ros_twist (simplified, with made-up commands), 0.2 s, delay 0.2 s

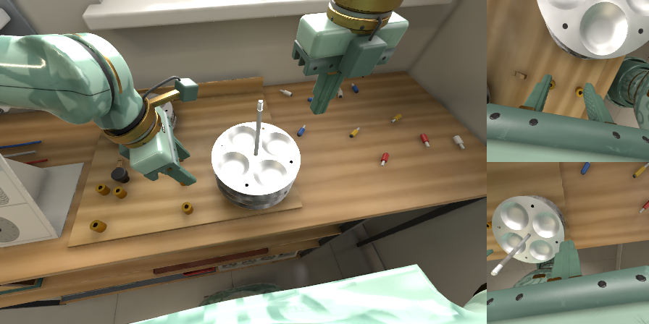R 407 -174 223, 1 1 -100, 8 -100 -1, 0. L 397 63 116, 5 -27 -96, -99 -17 0, 51. Base. Camera 180 -12 438, 54 -9 -84, -17 -99 0

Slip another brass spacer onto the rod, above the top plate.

right_twist: {linear: {x: 0.015, y: 0.004, z: 0.067}, angular: {x: 0.00, y: 0.01, z: 0.10}}
right_gripper: {position: 0.000}
left_twist: {linear: {x: 0.040, y: 0.042, z: -0.053}, angular: {x: -0.56, y: -0.08, z: -0.01}}
left_gripper: {position: 0.038}
cmd_vel: {linear: {x: 0.000, y: 0.000}, angular: {z: 0.00}}
